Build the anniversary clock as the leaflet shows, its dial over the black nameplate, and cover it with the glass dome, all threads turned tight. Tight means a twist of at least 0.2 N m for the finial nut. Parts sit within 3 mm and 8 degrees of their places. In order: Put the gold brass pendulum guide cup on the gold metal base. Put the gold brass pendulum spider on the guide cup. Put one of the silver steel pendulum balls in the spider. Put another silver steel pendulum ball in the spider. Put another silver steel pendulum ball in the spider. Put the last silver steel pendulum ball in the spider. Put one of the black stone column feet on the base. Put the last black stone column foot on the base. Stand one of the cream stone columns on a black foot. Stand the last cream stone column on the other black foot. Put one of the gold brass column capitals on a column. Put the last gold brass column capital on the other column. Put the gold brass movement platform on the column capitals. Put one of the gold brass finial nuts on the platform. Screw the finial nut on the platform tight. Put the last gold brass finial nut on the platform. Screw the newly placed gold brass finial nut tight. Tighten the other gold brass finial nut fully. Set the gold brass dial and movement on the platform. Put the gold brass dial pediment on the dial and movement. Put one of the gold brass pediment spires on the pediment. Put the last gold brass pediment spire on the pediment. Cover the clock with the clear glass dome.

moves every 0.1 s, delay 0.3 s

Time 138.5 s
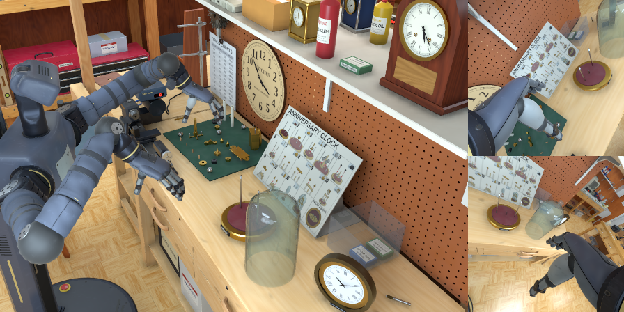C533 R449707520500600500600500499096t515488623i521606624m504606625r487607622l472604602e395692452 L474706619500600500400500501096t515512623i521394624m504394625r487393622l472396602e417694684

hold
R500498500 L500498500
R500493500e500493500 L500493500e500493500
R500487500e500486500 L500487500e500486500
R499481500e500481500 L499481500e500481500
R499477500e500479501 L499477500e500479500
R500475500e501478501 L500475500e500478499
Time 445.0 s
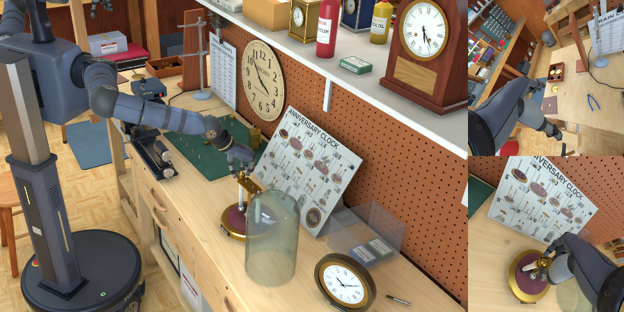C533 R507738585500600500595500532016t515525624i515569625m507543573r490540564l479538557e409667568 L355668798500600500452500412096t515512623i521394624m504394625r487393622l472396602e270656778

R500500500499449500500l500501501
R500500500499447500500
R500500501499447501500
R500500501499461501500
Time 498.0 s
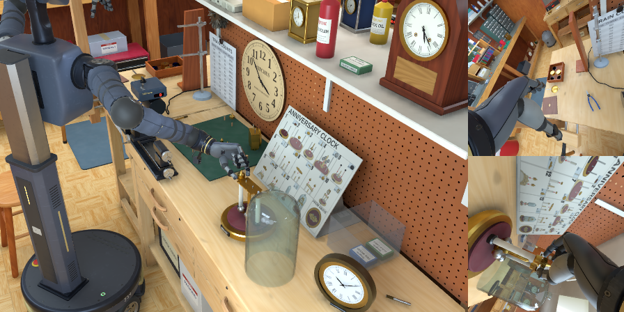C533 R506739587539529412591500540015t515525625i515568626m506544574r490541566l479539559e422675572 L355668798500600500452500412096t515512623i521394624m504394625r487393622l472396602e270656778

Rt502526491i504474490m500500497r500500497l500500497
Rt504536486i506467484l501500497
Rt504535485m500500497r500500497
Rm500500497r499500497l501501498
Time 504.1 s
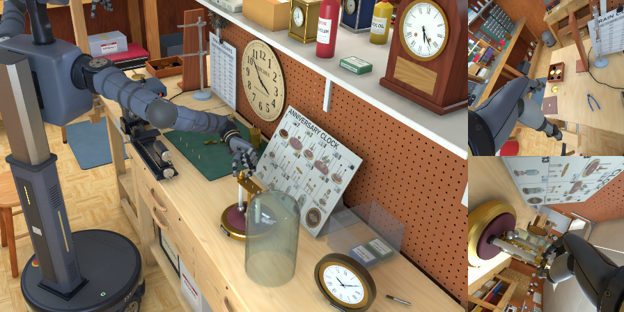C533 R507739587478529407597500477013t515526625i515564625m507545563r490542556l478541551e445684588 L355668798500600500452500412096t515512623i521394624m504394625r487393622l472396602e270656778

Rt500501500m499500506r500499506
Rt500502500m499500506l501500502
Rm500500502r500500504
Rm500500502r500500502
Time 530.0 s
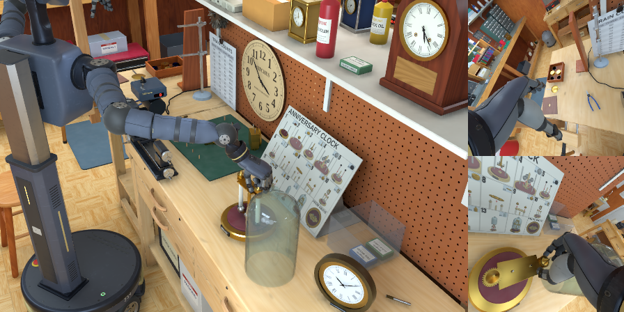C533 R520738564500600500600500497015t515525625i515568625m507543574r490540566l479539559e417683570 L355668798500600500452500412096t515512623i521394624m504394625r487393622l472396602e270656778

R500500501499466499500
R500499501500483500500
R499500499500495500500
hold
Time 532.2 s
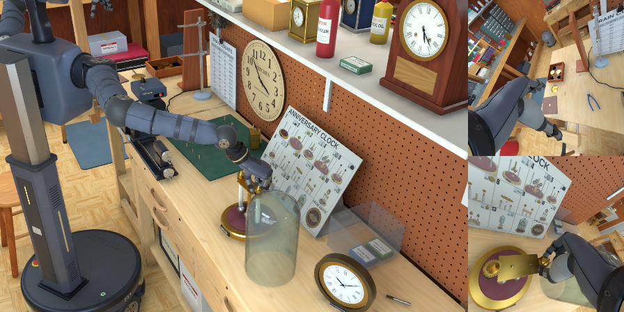C533 R520738564500600500600500491009t515530624i515564625m507544566r491540558l479540553e419670571 L355668798500600500452500412096t515512623i521394624m504394625r487393622l472396602e270656778

R500499499500538500500m500502499r500502499l500501499
R500499499500541500500
R500499499500546500500
R500499499500549499500
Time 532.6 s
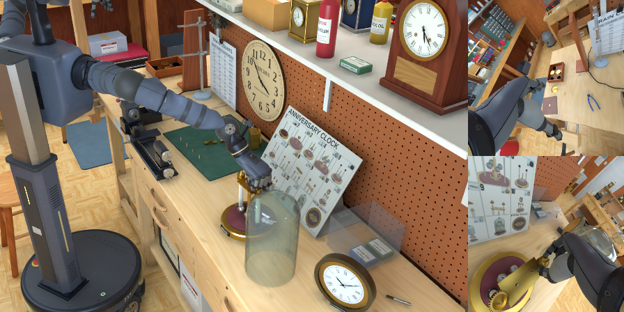C533 R520738564500600500579500438009t515530624i515564625m507544563r490541557l478541551e429654580 L355668798500600500452500412096t515512623i521394624m504394625r487393622l472396602e270656778

R500499499500550500500
R499499499500550500500
R499499499500548500500
R499499499500540500500
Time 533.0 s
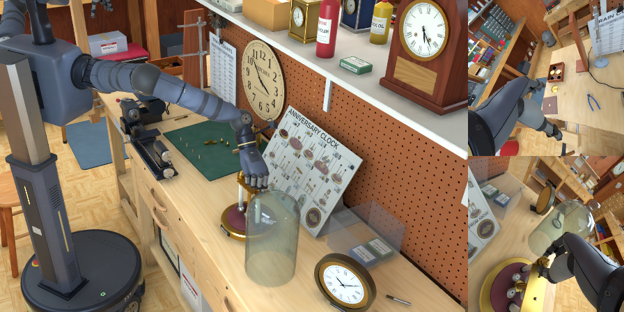C533 R520738564501600500530500404010t515529624i515563625m507545562r490543556l478542551e438655587 L355668798500600500452500412096t515512623i521394624m504394625r487393622l472396602e270656778

R499499499501523500500
hold
hold
Rt503514496
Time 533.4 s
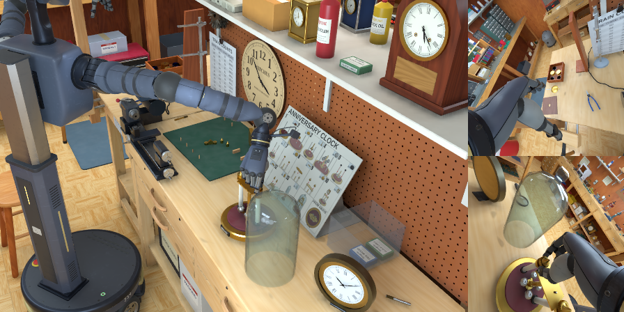C533 R520738564501600499462500408010t514529624i515563625m507545562r490543556l478542551e452667597 L355668798500600500452500412096t515512623i521394624m504394625r487393622l472396602e270656778

Rt502509498i501494499
Rt500502500i500499500
Rt499499500i500501500
R499499500t500498500i500502500
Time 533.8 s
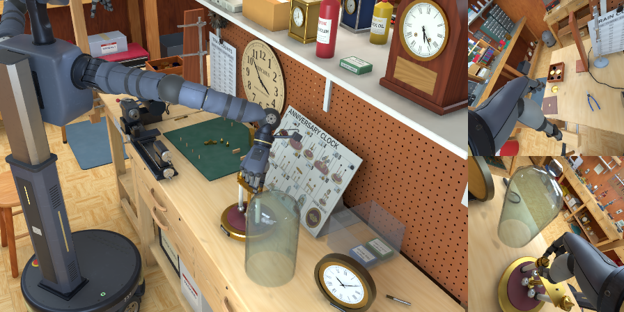C533 R520738564501600500456500410010t514529624i515563625m507545562r490543556l478542551e453669599 L355668798500600500452500412096t515512623i521394624m504394625r487393622l472396602e270656778

Ri500502500
R500500500
hold
hold
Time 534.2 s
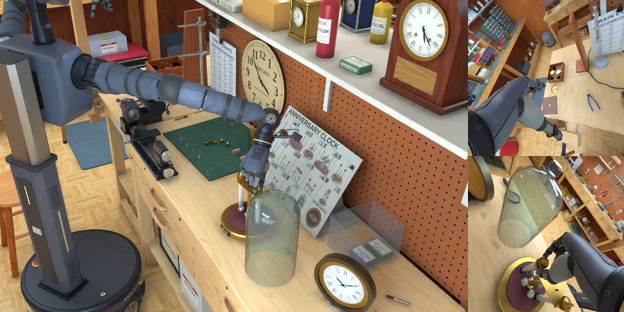C533 R519738564500600500456500410014t514526625i515565625m507546563r490543556l478542551e453669599 L355668798500600500452500412096t515512623i521394624m504394625r487393622l472396602e270656778

R500500500500494500500t500501499
R500500500500477500500
R500499500500461500500
R499498500500453500500
R499499500500451500500
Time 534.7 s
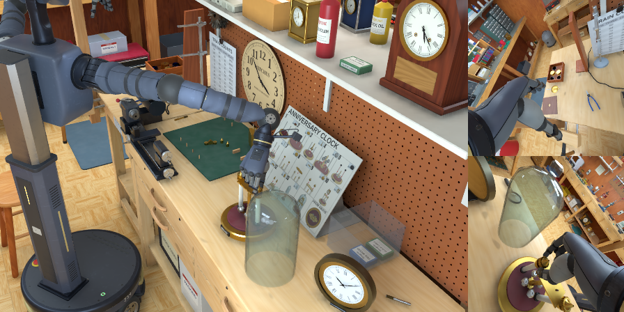C533 R520738564501600500459500409015t514526624i515566625m507546563r490543556l478542551e452668598 L355668798500600500452500412096t515512623i521394624m504394625r487393622l472396602e270656778

R500500500500450500500
R501500501500450500500e466492476
R500500500500454500500
R500500500501459499500t500499501i500501500m500499504r500498502l500498502
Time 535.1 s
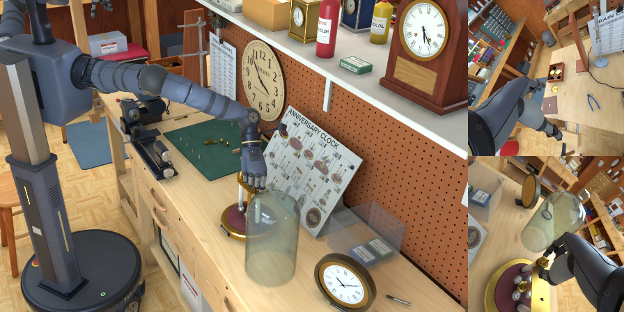C533 R520738564500600500533500406015t514526624i515566625m507546563r490543556l478542551e436654586 L354668798500600500452500412096t515512623i521394624m504394625r487393622l472396602e270656778

R500500500501462499500
R500500500500465499500r500499502
R500500499500468499500r500500501l501500501
R500500499500468500500m500499503r500500502l501500503
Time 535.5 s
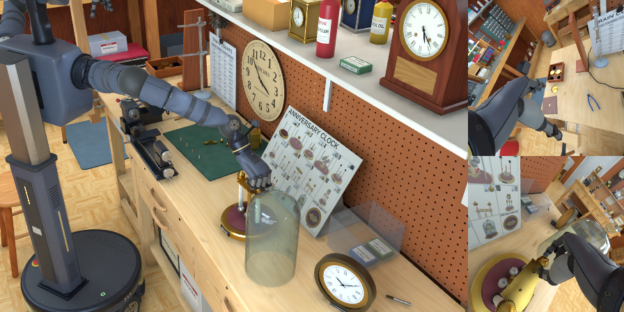C533 R520738564500600500581500441015t514526624i515566625m507545563r490542556l478542551e427655579 L355668798500600500452500412096t515512623i521394624m504394625r487393622l472396602e270656778

R500500500500467500500i500501500m500498504r500501504l501499504
R500500500500467500500r500501504l500499502
R500500500499465500500m499499503r500500504l500500502e509543504
R501499501499461500500l500500502e524541513
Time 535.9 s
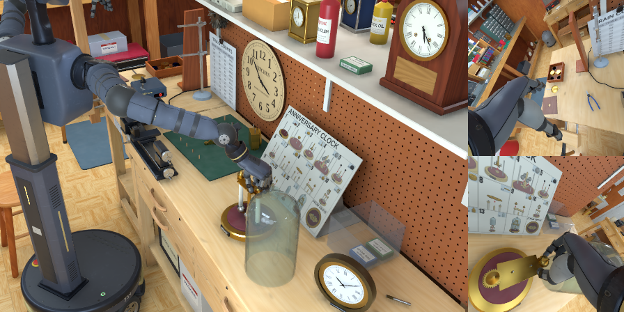C533 R520738564500600500599500488016t514525625i515567625m507544567r490541558l478540553e419668571 L355668798500600500452500412096t515512623i521394624m504394625r487393622l472396602e270656778

R500500500499460500500t501500500m500500502
R500501501500472500500m500500502r500500502l500500502
R500500501m500501502l500500502
Rr500499501
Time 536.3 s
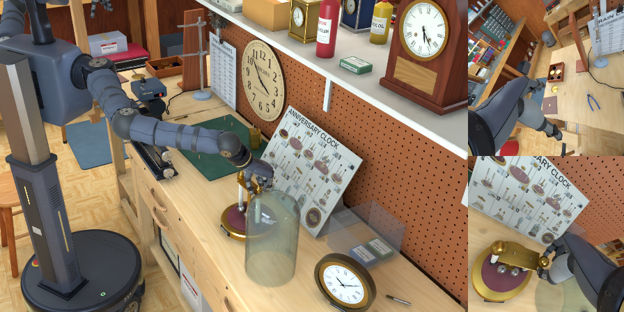C533 R520738564500600500591500541015t514525625i515568625m506542571r490541563l478539557e424686573 L354668798500600500452500412096t515512623i521394624m504394625r487393622l472396602e270656778

R498499499499500500500t500504500i500499500m500501502r500499501
Rt500506500i500496500m500501501
Rt500506500
R501500500t500505500i500496500
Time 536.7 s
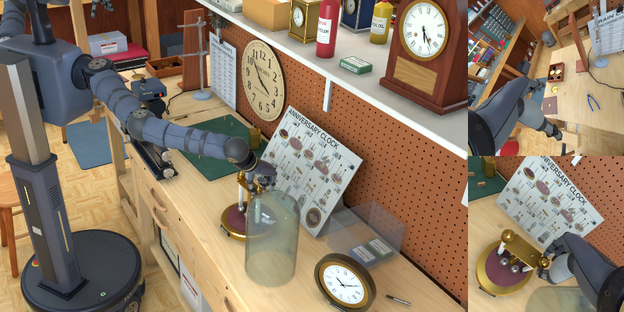C533 R520738564500600501578499562015t515525625i515568625m506543573r490541565l478539559e431688578 L355668798500600500452500412096t515512623i521394624m504394625r487393622l472396602e270656778

Rt500503499i500499500
Rt500508498i500494499m500500499r500500499l501500499
Rt501512496i501490497m500500497r500500497l501500497
Rt501513496i502488496
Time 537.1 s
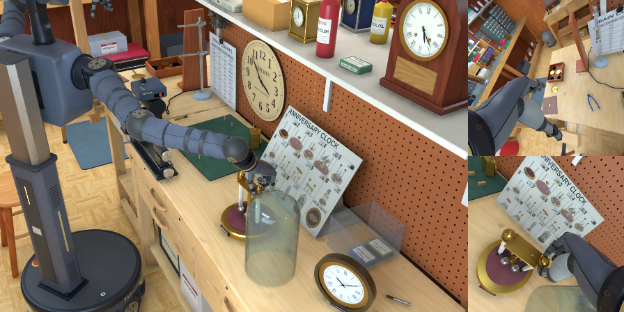C533 R520738564500600500578500562011t515529625i515566625m506544574r490540566l478539559e431688577 L355668798500600500452500412096t515512623i521394624m504394625r487393622l472396602e270656778

R500500500500501500500t501514496i502487496m500500497r500500497
R500500500500514500500m500500497r500500497l501500498
R500499500500531500500m500500497l501501498e469489480
R500499500500538499500m500500497r500500497l500501498e469468481
